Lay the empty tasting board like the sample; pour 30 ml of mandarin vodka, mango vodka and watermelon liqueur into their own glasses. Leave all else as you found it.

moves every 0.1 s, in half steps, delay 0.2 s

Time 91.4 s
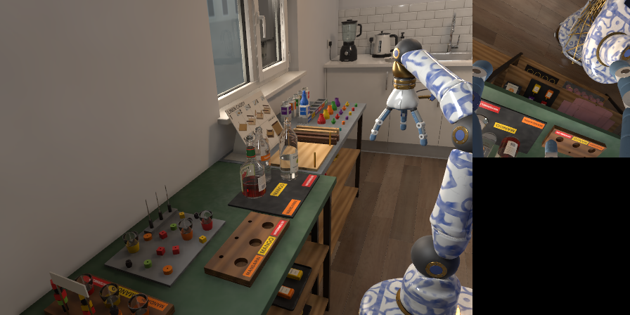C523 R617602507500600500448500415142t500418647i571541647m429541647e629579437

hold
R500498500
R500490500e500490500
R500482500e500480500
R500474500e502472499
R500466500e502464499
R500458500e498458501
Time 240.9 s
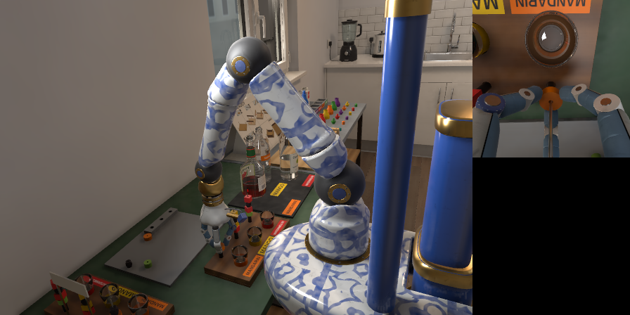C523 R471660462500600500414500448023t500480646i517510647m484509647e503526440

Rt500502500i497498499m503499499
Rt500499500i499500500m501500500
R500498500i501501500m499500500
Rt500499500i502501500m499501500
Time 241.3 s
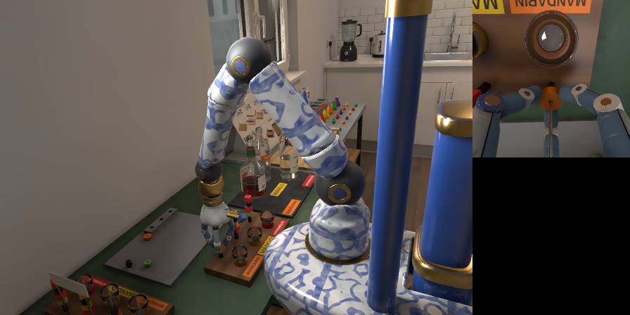C523 R471660462500600500414500448024t500479647i517510647m484509647e503526440

Rt500498500m498501500
Rt500497500i502501500m498502500
Rt500496500i504502500m494503500
hold
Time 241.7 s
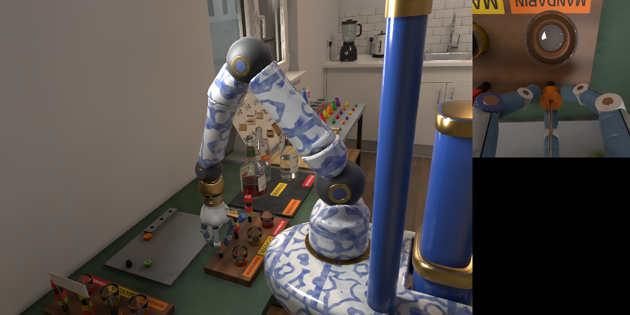C523 R471660462500600500414500448028t500477647i519511647m482510647e503526440

Ri503502500
hold
R500498500
R500496500
R500482500m501500500
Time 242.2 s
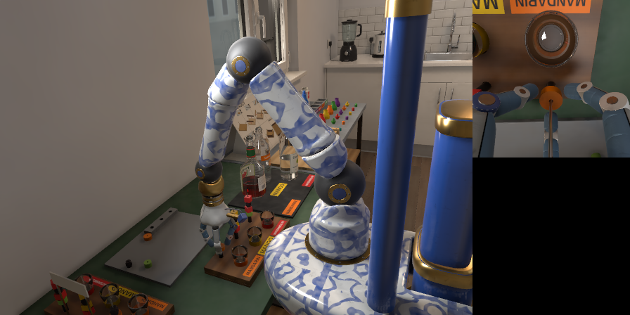C523 R471660462500600500414500448037t500474647i523513647m477513647e503526440

R500456500
R499430498
R500408500
R483414500
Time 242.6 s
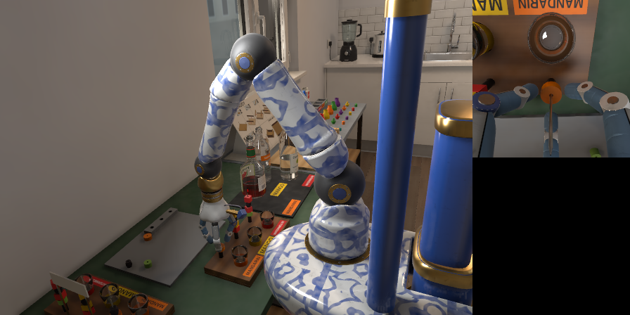C523 R471655462500600500414500448037t500474647i523513647m477513647e507523438

R454442501e507494483
R426480500499502498500
R409516500
R403538502500502500500
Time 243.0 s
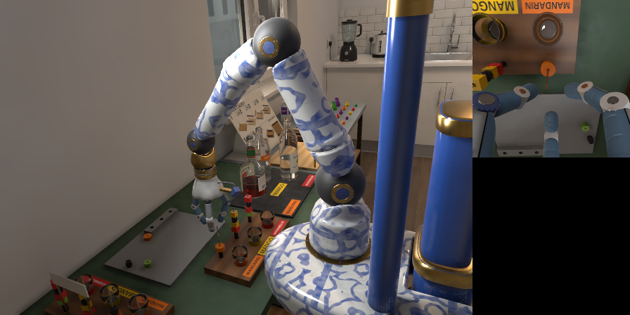C523 R466638462500600500414500448037t500474647i523513647m477513647e516518434

R403546502501502502500
R403548502
R403548502501502502500
R403548502
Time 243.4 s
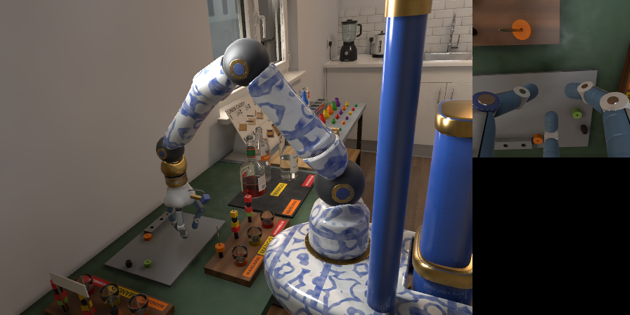C523 R446645462501600500413501450037t500474647i523513647m477513647e499527435

R405546501
R413542501501502504500
R428536500
R451524500e470546500
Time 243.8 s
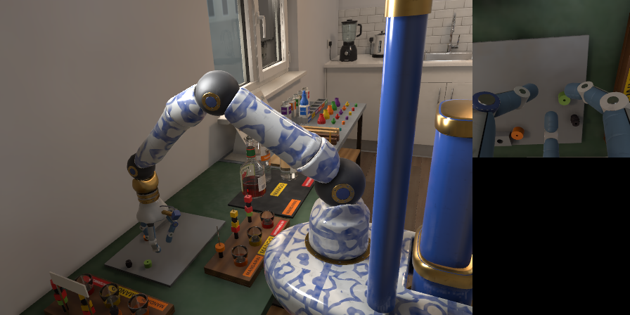C523 R424655461501600500413501451037t500474647i523513647m477513647e483543436

R480510503e487520498
R496502501e497502499
hold
hold
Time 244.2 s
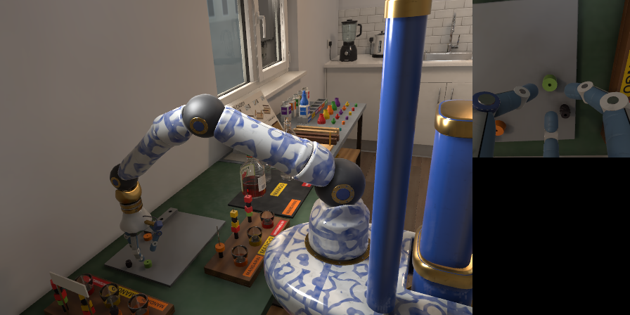C523 R414660461501600500412501452037t500474647i523513647m477513647e477553436

R502516499i499500500
R504534501
R504540501
R502538499
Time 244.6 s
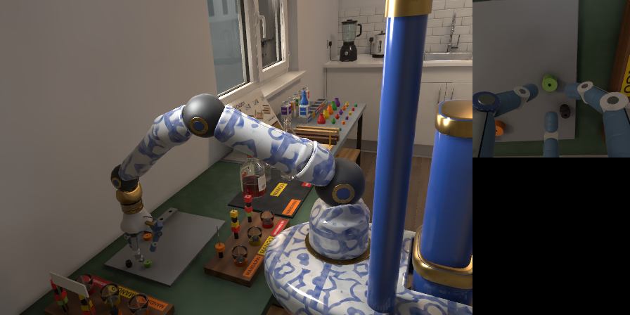C523 R414662461500600500412500452037t500474647i523513647m477513647e476553436

R502530499
R501520502
hold
hold
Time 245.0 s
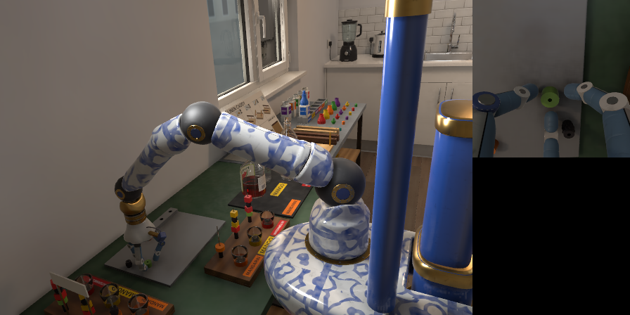C523 R414670461500600500412500452036t500474647i523513647m477513647e474557437

hold
Rt500503500i497498500m504498500
Rt500505500i495497500m506497500
Rt500505500m506497499
Rt500505500i495497500m506496499
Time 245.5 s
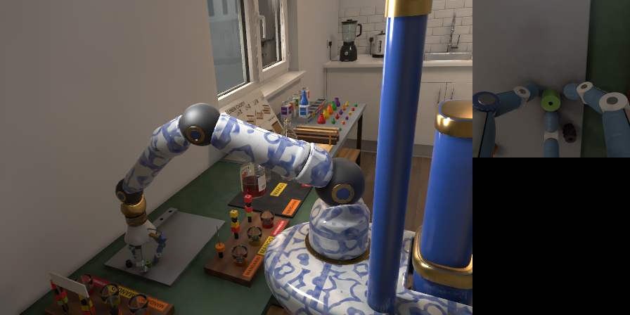C523 R414671462500600500412500452035t500474647i522513647m478513647e474558438

R500500500t500505500i495497500m505497500
Rt500505500i495497500m504497500
Rt500501500i498499500m501499500
Rt500503498i495497497m505497497
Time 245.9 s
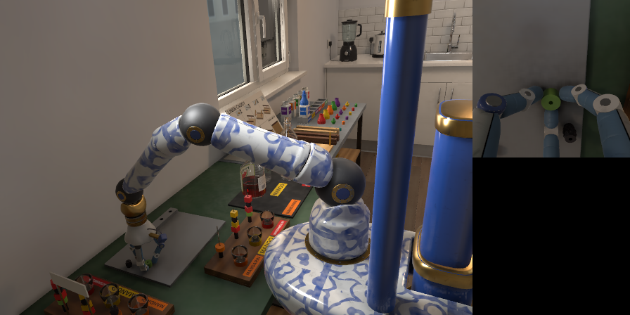C523 R414671462500600500412500452021t500481647i516510647m485509647e474558438

R502496499t500504497i494496496m506497496
R506476500
R515454499
R542446500
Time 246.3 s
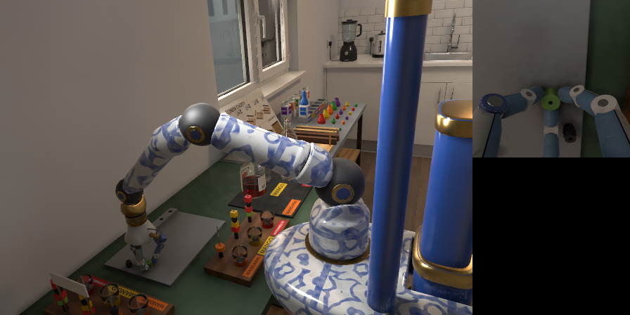C523 R414671461500600500412500452019t500481646i515509647m486508646e474557438

R570444501499498498500t500504499m505498498
R584446503
R587448501
R587452501499498498500
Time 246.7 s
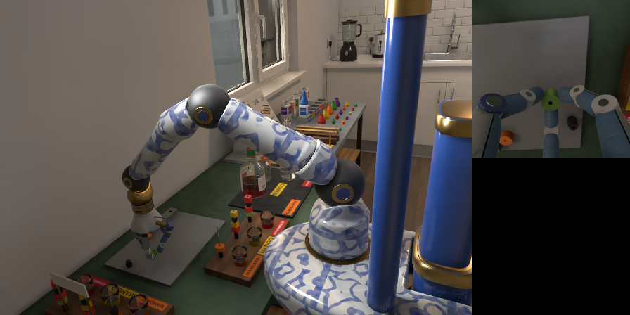C523 R423660462499600500413500451018t500481646i515509646m486508646e481545437

R589452501
R589452499
R589452499499498498500e572448488
R587452501e574454487
